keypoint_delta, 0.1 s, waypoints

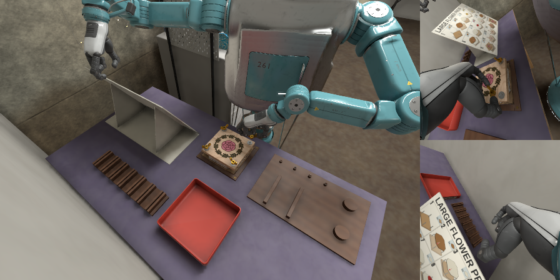R -313 332 544, 0 100 0, -20 0 -98, 29, tips 16 17 107, 16 77 107, 6 44 74. L 137 576 489, 0 100 0, 99 0 -12, 19, tips 17 -23 107, 17 -69 108, 7 -45 63. Base. Camera 656, -3 77 64, 100 3 0

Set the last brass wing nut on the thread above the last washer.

R500500499501500506499500497t500499500i500500500m500500500 L500514501485501502514501498t500497498i501506498m500500500 B500500501
